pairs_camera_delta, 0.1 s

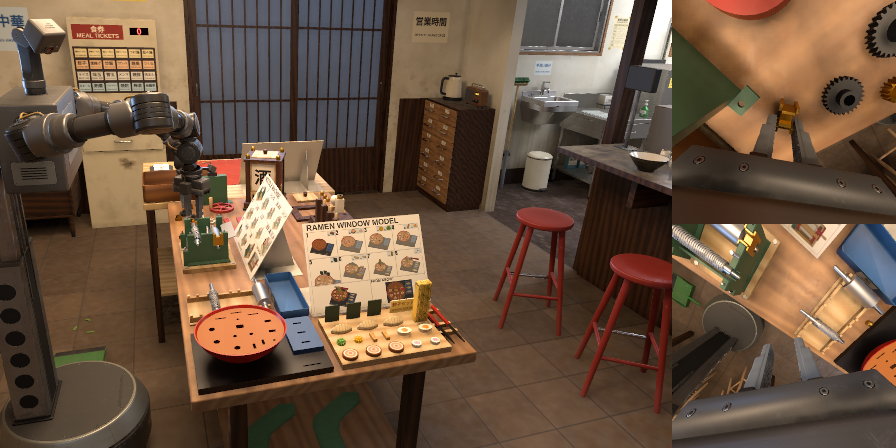R -463 -35 1778, -4 93 37, 92 17 -35, 30. L -705 -93 2569, -4 92 38, -51 31 -81, 22. Base. Camera 941, 4 -92 -38

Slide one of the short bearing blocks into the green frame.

R: position x=+0 y=+0 z=+0 | L: position x=+2 y=-16 z=-12 rotation rx=+0.1 ry=+0.0 rz=+0.0 grip=-22 | base forward=+0 left=+0 turn_left=+0.0
